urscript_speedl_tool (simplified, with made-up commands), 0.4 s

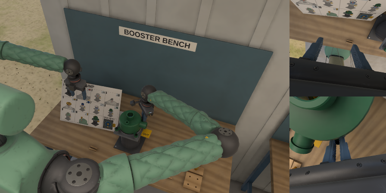R 36 1056 889, -10 99 -5, -40 0 91, 11. L -353 934 947, 0 100 0, 94 0 -35, 68. Base. Camera 1997, 3 70 71, 100 -4 0

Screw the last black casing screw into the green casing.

right: speedl(in_tool([0.000, 0.000, -0.001, 0.00, 0.00, 1.73]), a=5)
right: rq_move(255)
left: speedl(in_tool([0.000, 0.000, 0.000, 0.00, 0.00, 0.00]), a=5)
left: rq_move(97)
set_base([0.000, 0.000, 0.000])
